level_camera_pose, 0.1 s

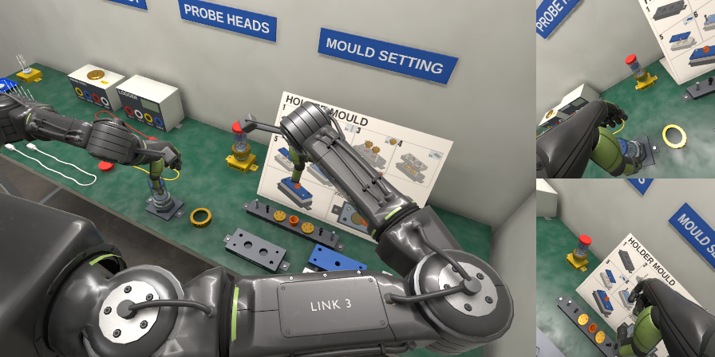R 76 513 505, 0 100 0, 26 0 96, 28, tips 16 17 106, 16 76 108, 6 44 74, -10 41 66, -21 39 59. L -236 593 548, 2 100 -1, -25 -1 -97, 69, tips 15 -5 124, 21 -89 125, 4 -90 125, -13 -89 122, -28 -91 108. Camera 738, 1 73 68, 100 -2 0
R519628376500600500526500596028t500500500i500500500m500500500r500500500l500500500 L441648387502600499475499403069t500500500i500500500m500500500r500500500l500500500

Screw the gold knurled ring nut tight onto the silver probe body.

R519628376500600500526500597028r500500499 L450656383502600499479500402070
